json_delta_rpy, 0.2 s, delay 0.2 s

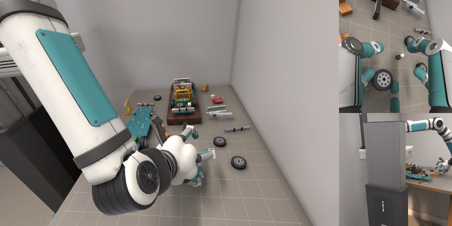R 596 -255 71, 41 71 -57, 75 -62 -23, 75, tips 0 -44 147, 42 -13 147, 26 35 147, -31 39 148, -48 -13 148. Base. Camera 571 -560 406, -6 84 -55, 99 0 -11

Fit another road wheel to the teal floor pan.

{"arm": {"position": {"x": -40.4, "y": 14.3, "z": 5.9}, "rotation": {"roll": -10.0, "pitch": -2.7, "yaw": 9.4}, "grip": 0.46, "ring": {"ring_x": 1.0, "ring_y": -0.7, "ring_z": -0.2}, "little": {"little_x": 2.1, "little_y": -0.2, "little_z": -0.5}}}
